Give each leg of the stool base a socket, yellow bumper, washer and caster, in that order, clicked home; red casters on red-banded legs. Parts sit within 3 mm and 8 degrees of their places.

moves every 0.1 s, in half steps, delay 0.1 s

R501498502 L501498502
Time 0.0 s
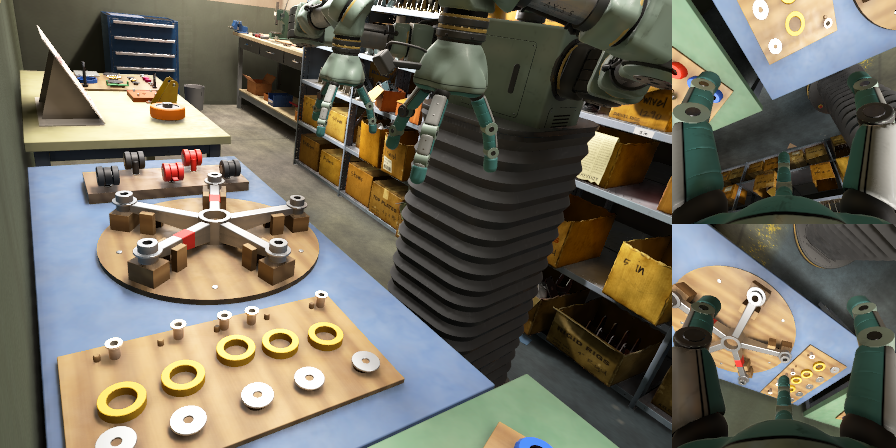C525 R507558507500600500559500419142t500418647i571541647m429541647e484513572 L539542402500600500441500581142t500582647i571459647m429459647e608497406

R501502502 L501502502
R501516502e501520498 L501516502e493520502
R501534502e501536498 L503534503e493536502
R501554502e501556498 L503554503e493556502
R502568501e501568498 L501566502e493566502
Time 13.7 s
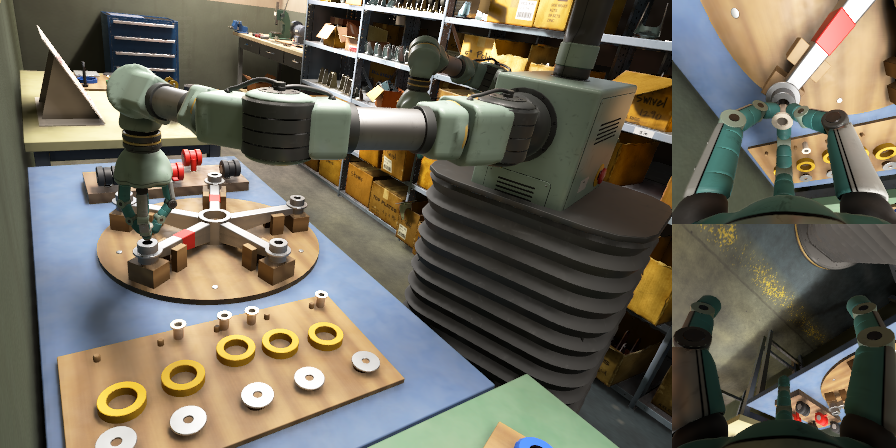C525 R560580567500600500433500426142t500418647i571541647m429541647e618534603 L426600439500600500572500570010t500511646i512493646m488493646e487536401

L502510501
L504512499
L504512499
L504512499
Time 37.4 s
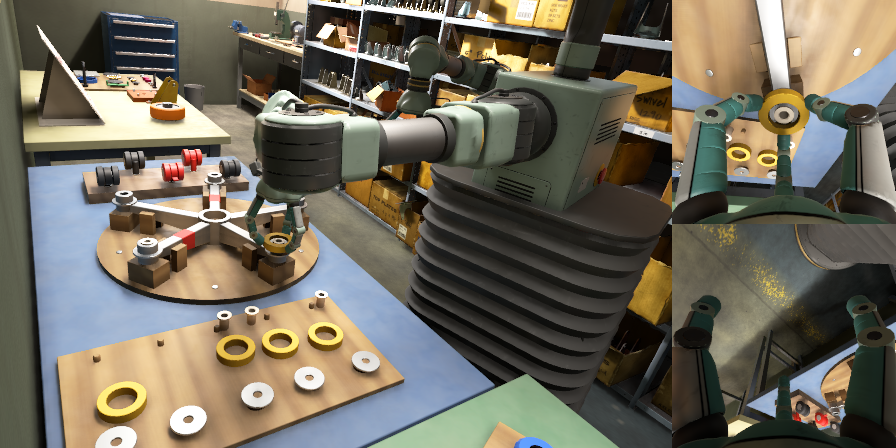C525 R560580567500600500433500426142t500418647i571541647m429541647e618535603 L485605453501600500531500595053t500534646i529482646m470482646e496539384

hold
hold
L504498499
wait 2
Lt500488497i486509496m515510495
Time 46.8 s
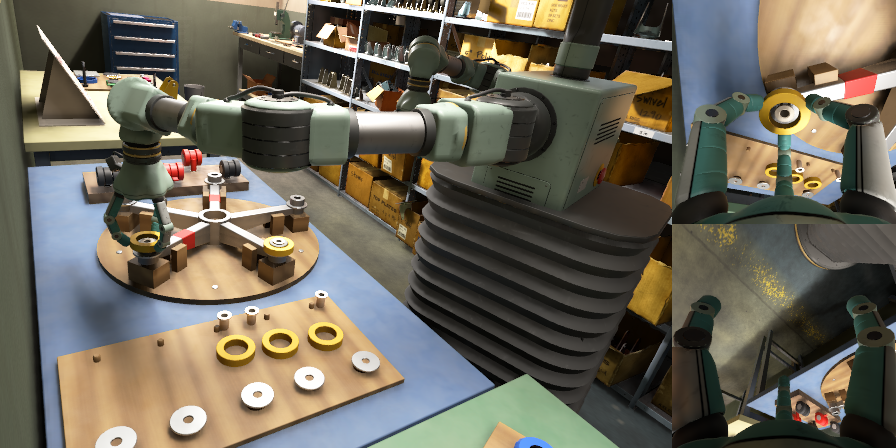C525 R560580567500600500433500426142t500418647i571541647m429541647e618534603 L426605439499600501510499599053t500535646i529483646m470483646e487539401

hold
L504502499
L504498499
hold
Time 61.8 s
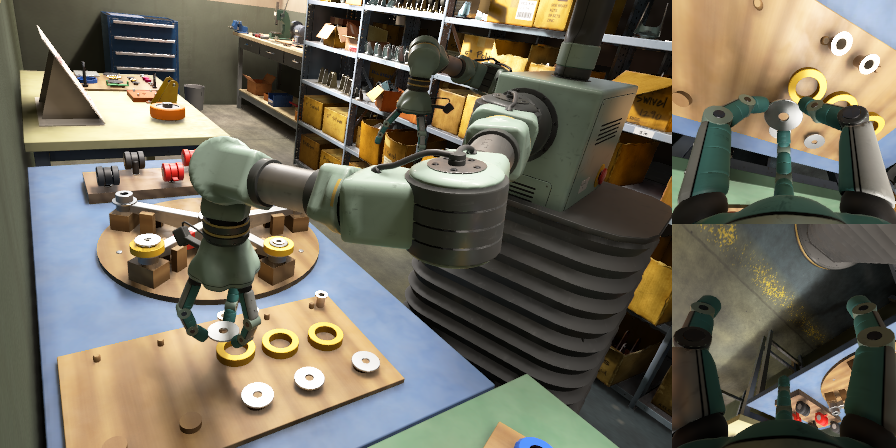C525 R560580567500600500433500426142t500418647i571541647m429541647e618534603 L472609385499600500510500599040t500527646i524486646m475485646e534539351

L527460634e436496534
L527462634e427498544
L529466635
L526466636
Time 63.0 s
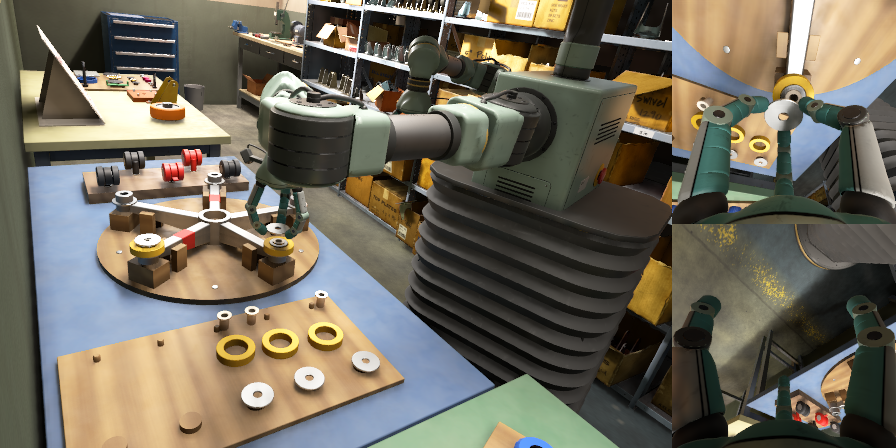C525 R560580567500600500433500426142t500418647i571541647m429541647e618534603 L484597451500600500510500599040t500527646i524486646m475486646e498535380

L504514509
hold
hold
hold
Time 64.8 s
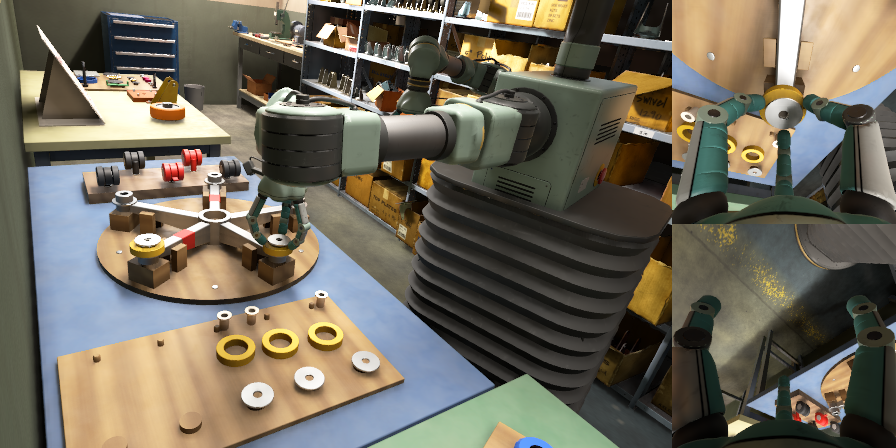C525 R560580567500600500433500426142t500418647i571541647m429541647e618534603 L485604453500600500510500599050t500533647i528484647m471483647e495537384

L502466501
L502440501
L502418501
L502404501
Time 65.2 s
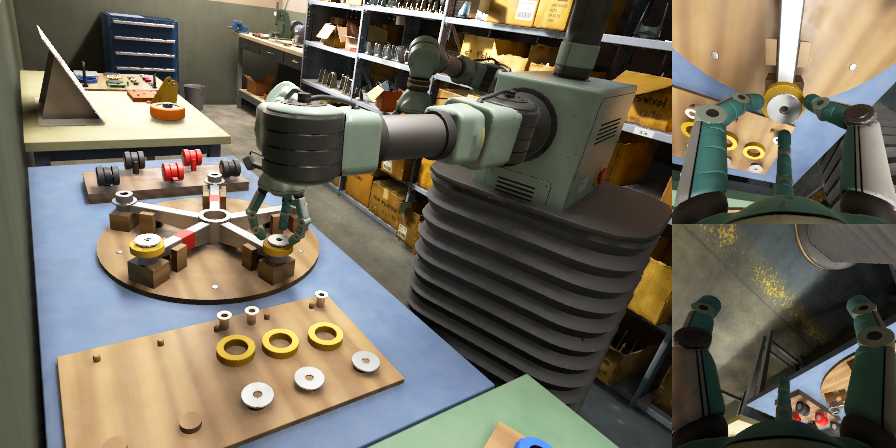C525 R560580566500600500433500426142t500418647i571541647m429541647e618534603 L485600453500600500510500599052t500534647i530483647m471483646e496536383

L504400501
L504412501e495472511
L504430499e495476511
L502456499498500499500e495482509
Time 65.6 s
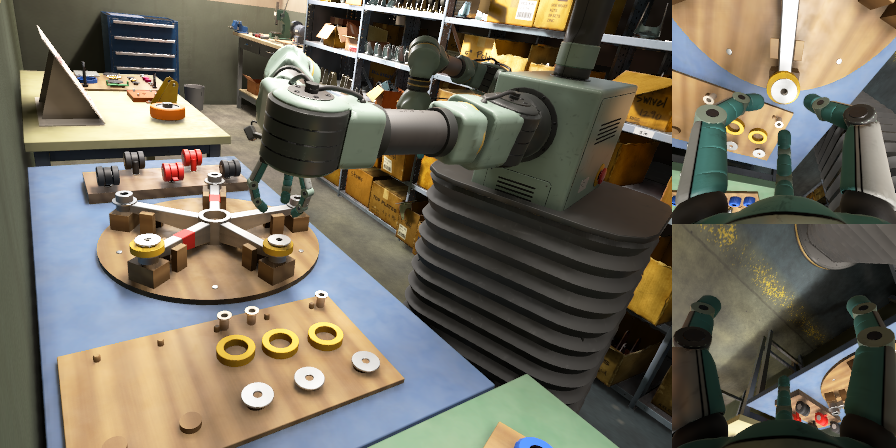C525 R560580566500600500433500426142t500418647i571541647m429541647e618534603 L485587453500600500510500599052t500534647i530483647m471483646e496532383

hold
hold
hold
hold
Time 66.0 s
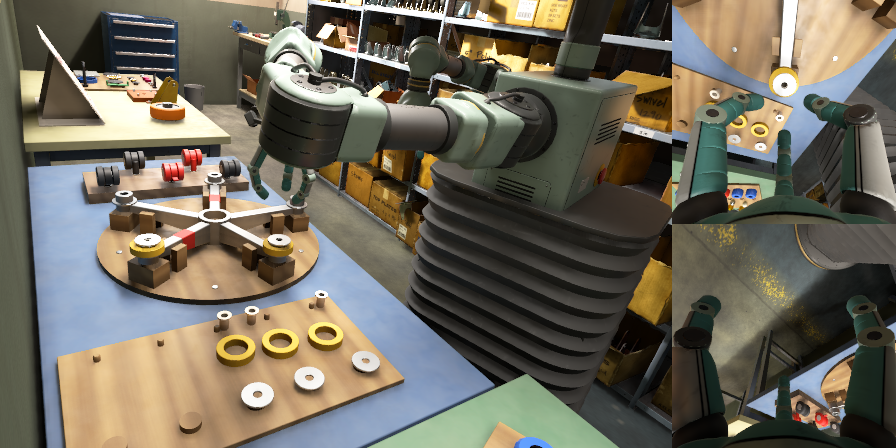C525 R560580567500600500433500426142t500418647i571541647m429541647e618535603 L485580453500600500510500599052t500534647i530483647m471483646e495530384

L504498501
B502499501
B507496505
B515492510
B524488516
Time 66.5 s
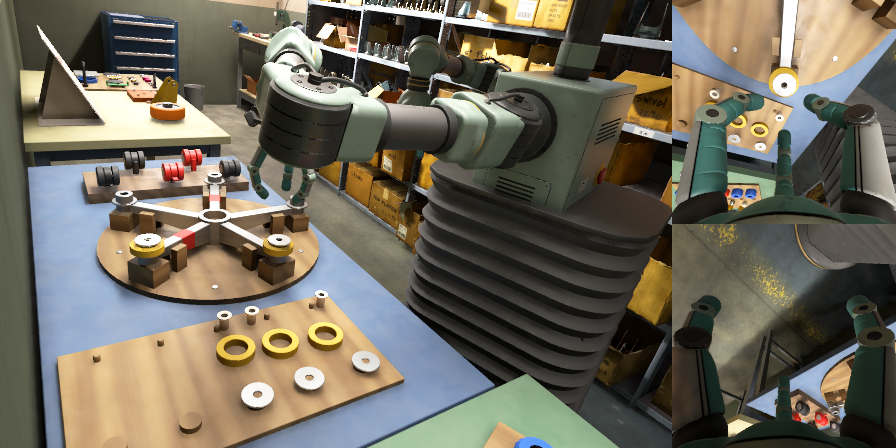C525 R559580567500600500434500425142t500418647i571541647m429541647e617534604 L485580453500600500510500600052t500534647i530483647m471483646e495530385

B533484520
B541481525
B547478529
B551476533
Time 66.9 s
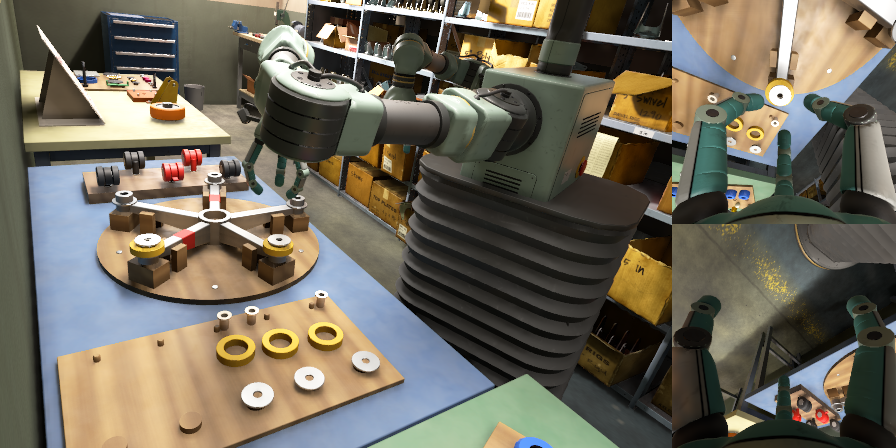C525 R549580577500600500438500422142t500418647i571541647m429541647e605535616 L480580459500600500504500600052t500534647i530483647m471483646e494530392

B555474535
B557472536
B559472537
B559472537
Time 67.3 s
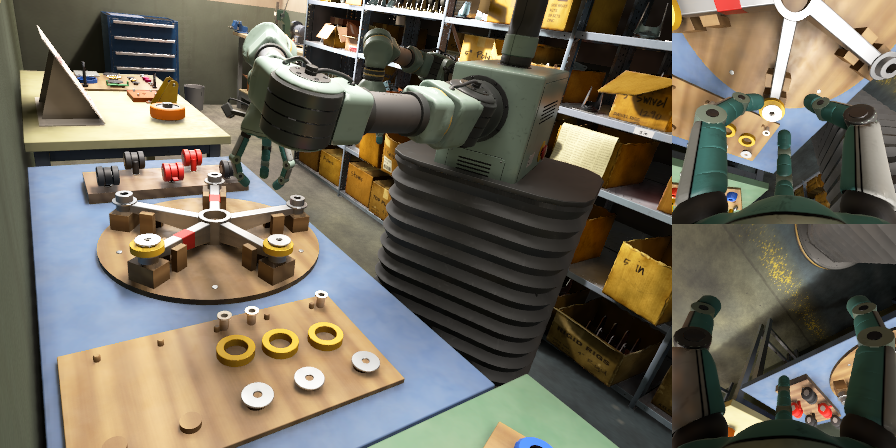C525 R529580592500600500446500416142t500418647i571541647m429541647e581534637 L472580468500600500495500600052t500534647i530483647m471483646e493530402

B558473536
B554474535
B550476532
B545478529
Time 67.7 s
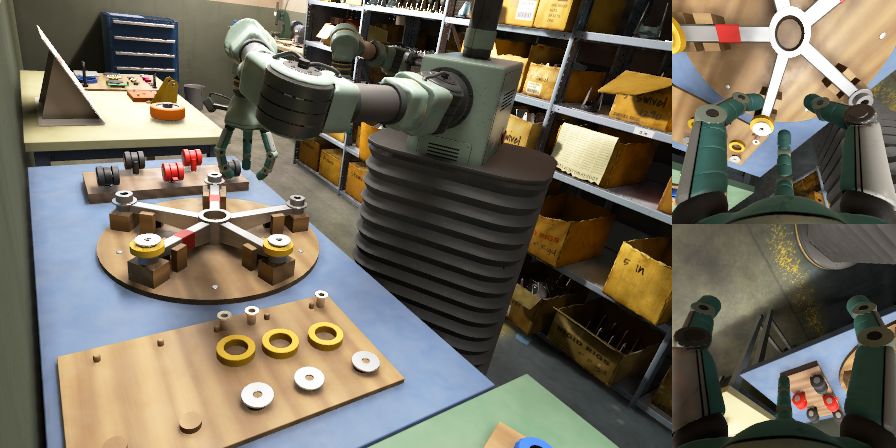C525 R506581606500600500454500411142t500418647i571541647m429541647e553534656 L462580478500600499485501599052t500534647i530483647m471483646e490530413

B539481524
B532485520
B523489515
B515493510
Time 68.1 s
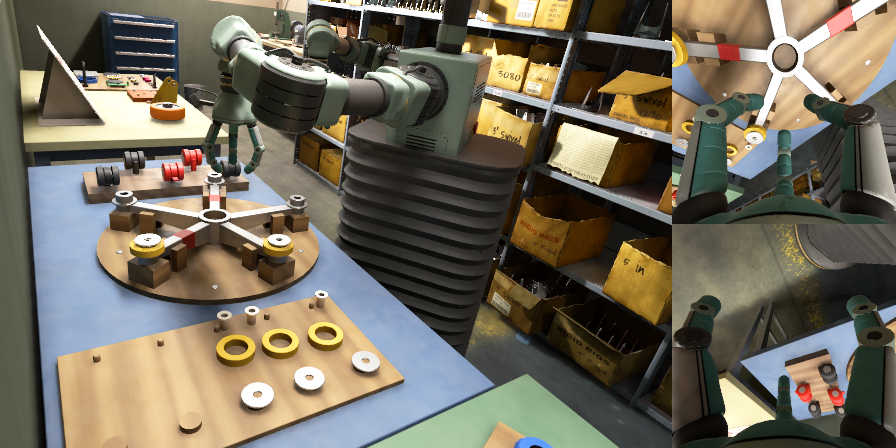C525 R489580615500600500461500408142t500418647i571541647m429541647e533534668 L455580483500600499478501597052t500534647i530483647m471483646e488530421

hold
hold
hold
hold
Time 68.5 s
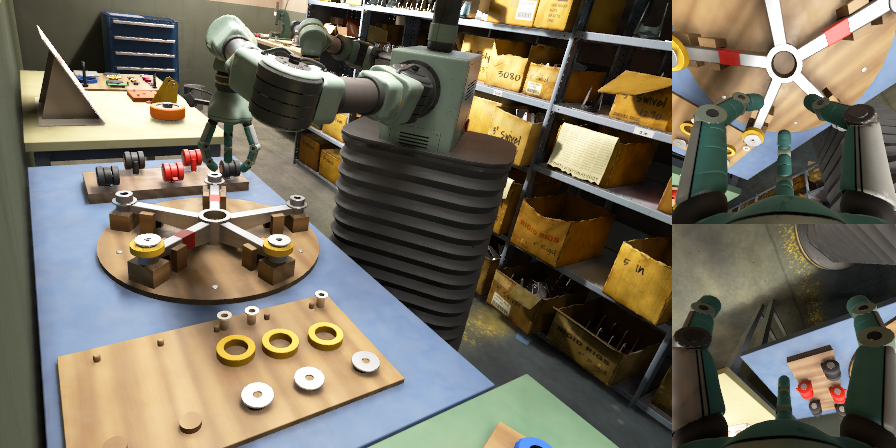C525 R485580616500600500463500407142t500418647i571541647m429541647e528534670 L453580484500600500476500597052t500534647i530483647m471483646e487530422

hold
hold
hold
hold
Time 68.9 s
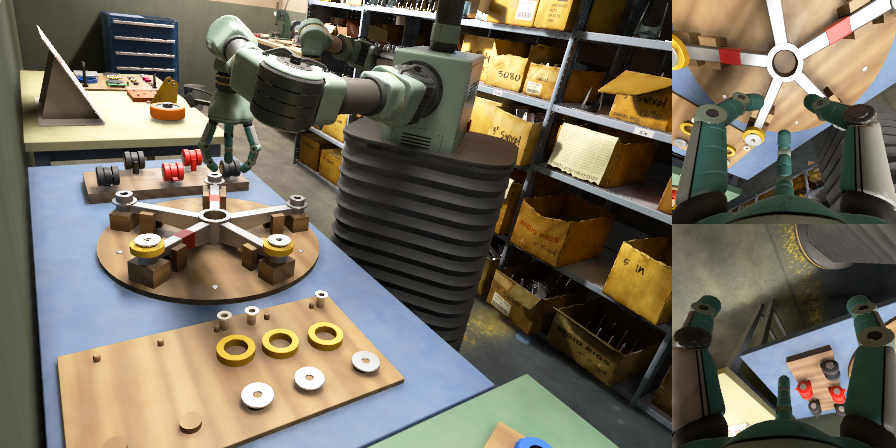C525 R485580616500600500463500407142t500418647i571541647m429541647e528534670 L453580484500600500476500597052t500534647i530483647m471483646e487530423

hold
L507500481t500496500i496502500m504502500
L511506461500498500500t500495500
L516516428500496500500t500495500i496503500m504502500
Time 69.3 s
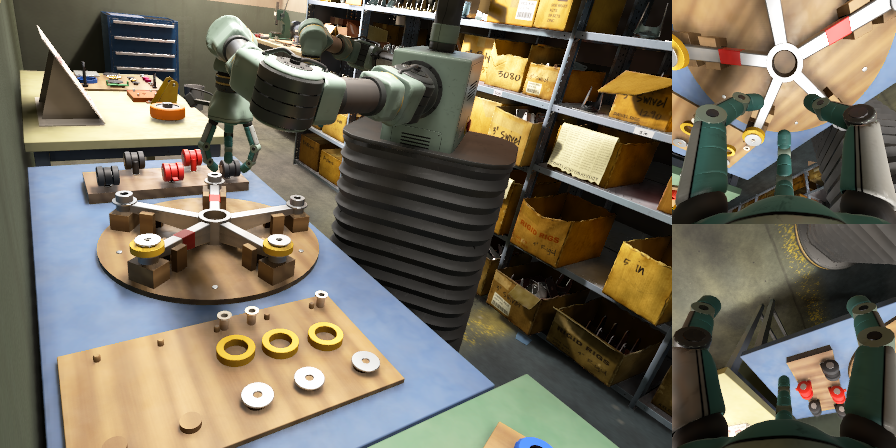C525 R485580616500600500463500407142t500418647i571541647m429541647e528534670 L453580484500600500476500597052t500534647i530483647m471483646e487530422

L521526402500494500500t500495500i496503500m504502500
L527534381500492500500t500498499i497502499m503501499
L528538371500492500500t500494498i493504498m507504498
L528540369500492500500t500498500i498501500m502501500
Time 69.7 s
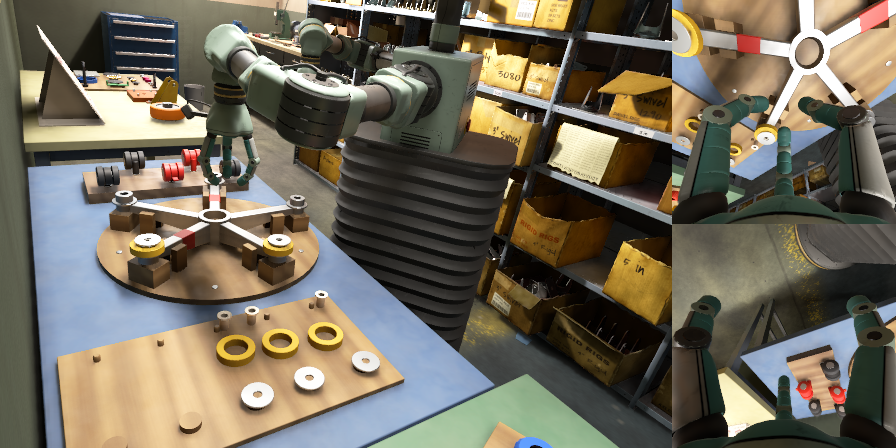C525 R485580616500600500463500407142t500418647i571541647m429541647e528534670 L456584470500600500473500596039t500527647i524486646m476486646e499534415

L528542369498494499500t500495499i494503498m505503498
L528544371498492499500t500502501i501499501m498499501e597524471
L528546371498492501500i502499501e596524477
L528550371499492502500e588524483
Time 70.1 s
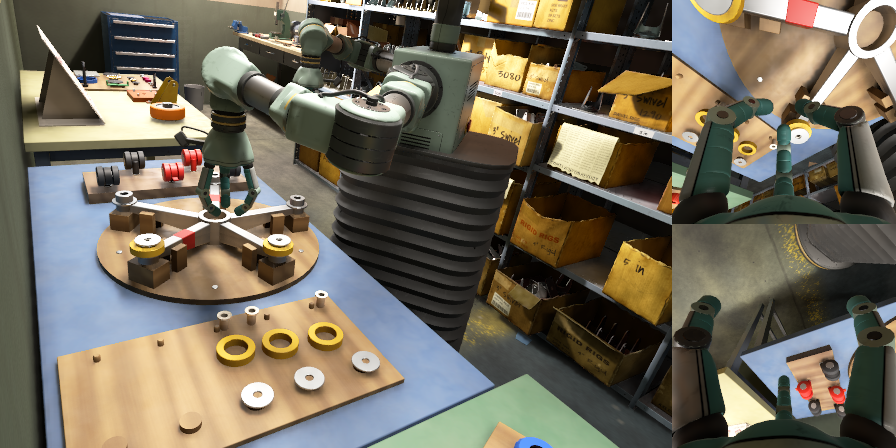C525 R485580616500600500463500407142t500418647i571541647m429541647e528535670 L460591448501600500469500595029t500523646i520489645m480489645e517539408

L527552373499494502500e580518487
L527556375500494500500e562512492
L527558381498494499500e551512496
L523556396498494499500e538514498
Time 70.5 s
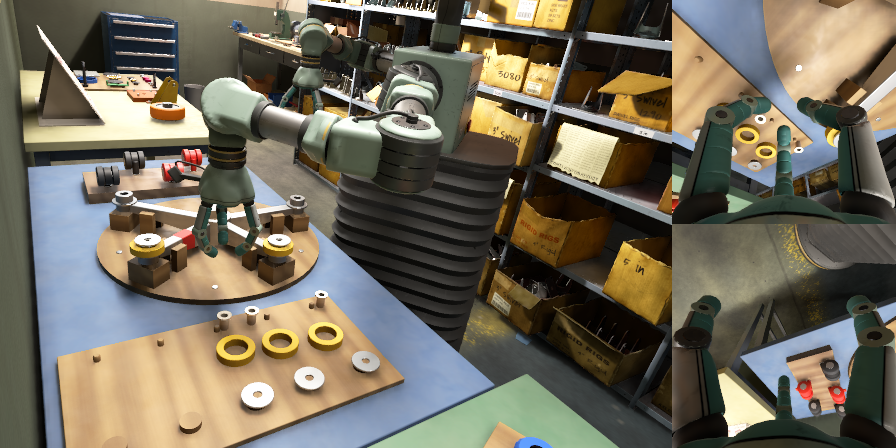C525 R485580616500600500463500407142t500418647i571541647m429541647e528535670 L464600427500600500465500594035t500526646i522487646m478487646e531542405

L519554416
L514544442
L510532465
L507520483
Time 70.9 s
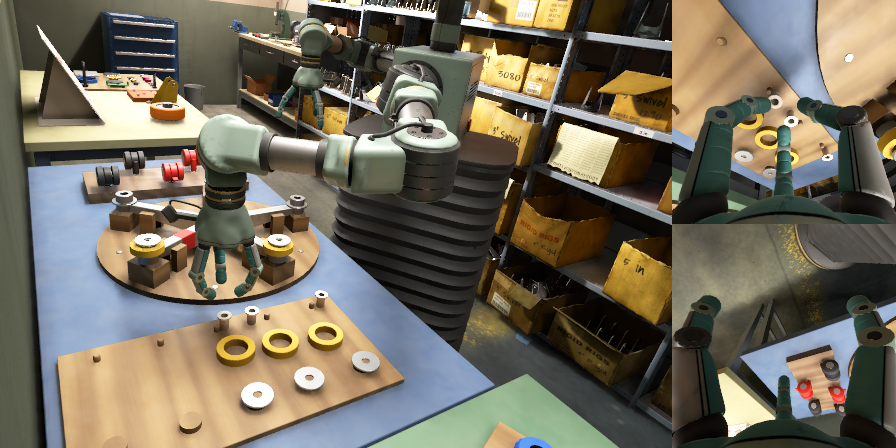C525 R485580616500600500463500407142t500418647i571541647m429541647e528534670 L467610412501600500463500593035t500526646i522487646m478487646e537544405

L504512495
hold
L502500501
hold
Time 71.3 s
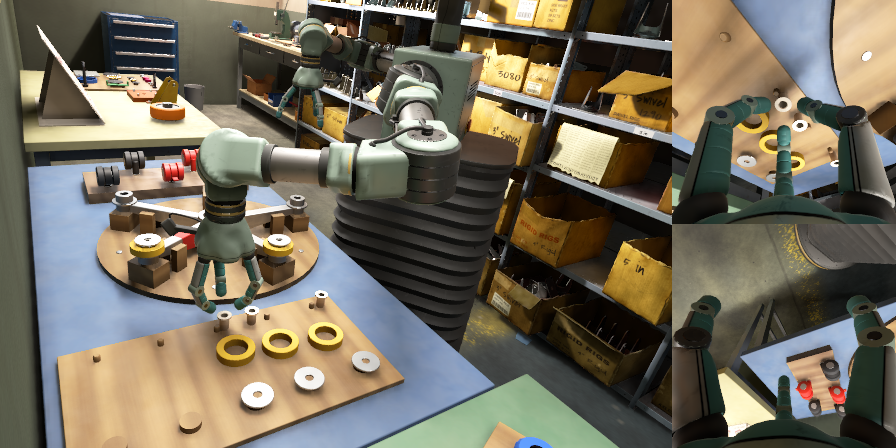C525 R485580616500600500463500407142t500418647i571541647m429541647e528534670 L468613409501600500463500593035t500526646i522487646m478487646e537545405

hold
L504508499
L504520499
L504532499
L504536499t500496500i496502500m503502500
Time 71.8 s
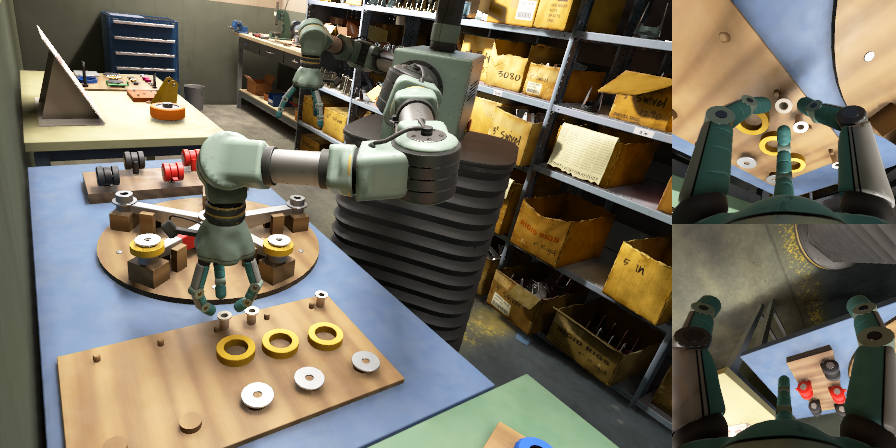C525 R485580616500600500463500407142t500418647i571541647m429541647e528534670 L468614409500600500463501593035t500526646i522487646m478487646e537545405

L504534501e493518502
L504526501t500495500i496502500m504502500e499516502
L502516501t500495500i496502500m504502500
Lt500496500i496502500m504502500
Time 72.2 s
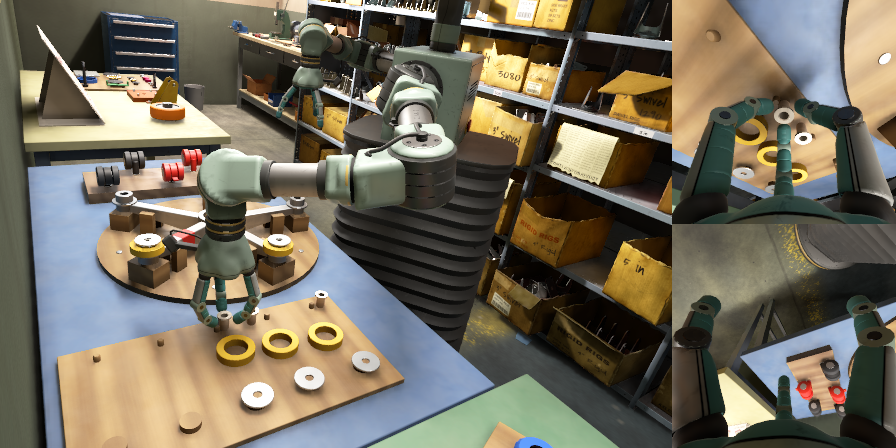C525 R485580616500600500463500407142t500418647i571541647m429541647e528535670 L468620409501600500463501593028t500522646i519489647m480489646e537548405

Lt500495500i496502500m504502500
Lt500496500i496503500m504502500
Lt500495500i496503500m504502500
L504492501t500495500i499500500m504503500
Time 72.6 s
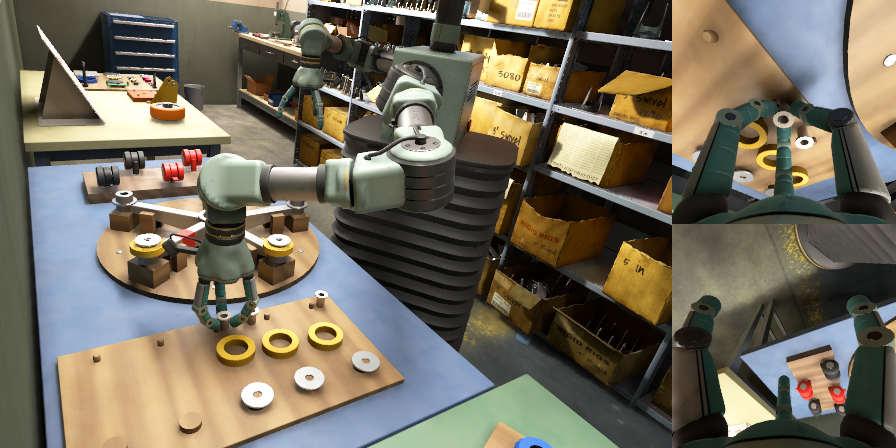C525 R485580616500600500463500407142t500418647i571541647m429541647e528534670 L468621409500600500463501593018t500516646i515491647m485491646e537548405

L503476503t500497500m500501500
L500454506t500496498i492504496m506504497
L483424522t500493495i487508493m511507493
L465406542t500496497i492505496m507504496
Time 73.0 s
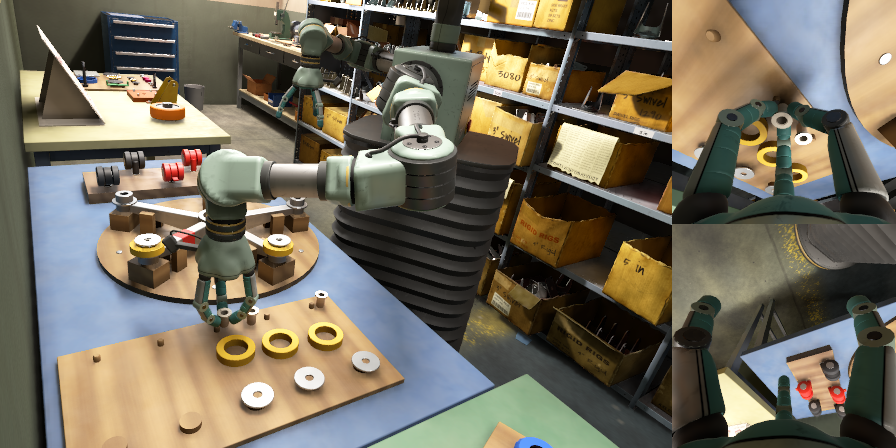C525 R485580616500600500463500407142t500418647i571541647m429541647e528535670 L468619409500600500463500593014t500513647i514492647m486492647e537547405

L441406569t500495497i492505496m508504496e437474503
L426416587t500494497i491505495m509504495e412476509
L414432599t500493497i490506495m510505495e391482517
L408444605
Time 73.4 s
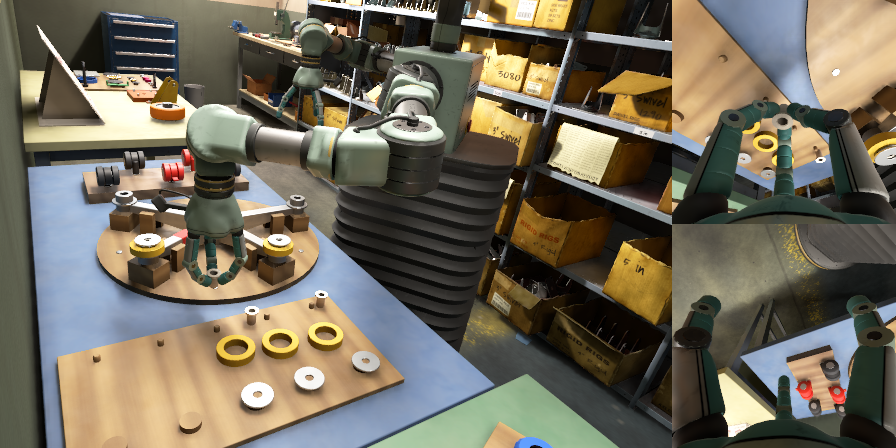C525 R485580616500600500463500407142t500418647i571541647m429541647e528535670 L460605418500600500463500593011t500513645i512493646m487493646e529543405

L407454609
L407462611
L407468611
L405472611
